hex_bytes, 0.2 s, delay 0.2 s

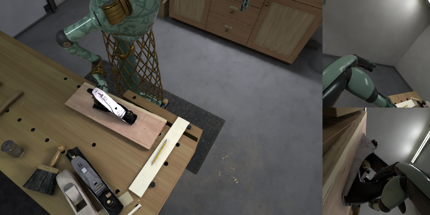R -310 858 601, -33 53 -78, 74 -38 -56, 32, tips 2 19 102, 20 59 105, 4 70 106. L 292 520 849, -62 27 -74, -78 -10 62, 81, tips 13 10 103, 18 -89 104, 3 -89 105. Camera 1807, 0 84 54, 100 0 0

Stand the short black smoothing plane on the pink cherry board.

7FF7FA7FD8018008004DD83C75480B7EE8B18007FC8957FD8038048057FF800800000800800800800800800800800800
